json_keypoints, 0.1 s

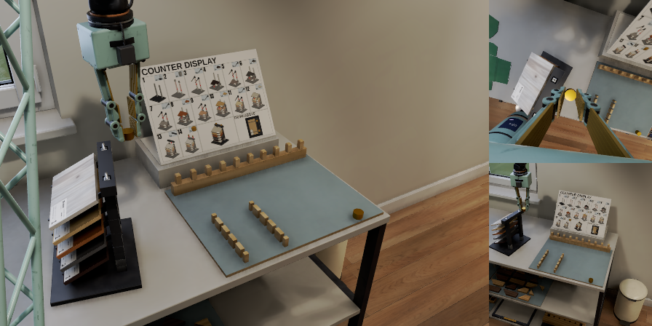R 622 -336 325, 0 -2 -100, 15 -99 2, 29. Base. Camera -311 -94 809, 73 -44 -53, -50 -86 2
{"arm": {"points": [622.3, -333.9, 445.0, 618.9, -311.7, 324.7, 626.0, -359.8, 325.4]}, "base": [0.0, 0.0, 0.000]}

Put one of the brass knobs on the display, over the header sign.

{"arm": {"points": [635.5, -296.0, 460.0, 630.8, -278.2, 340.1, 640.1, -313.3, 340.0]}}
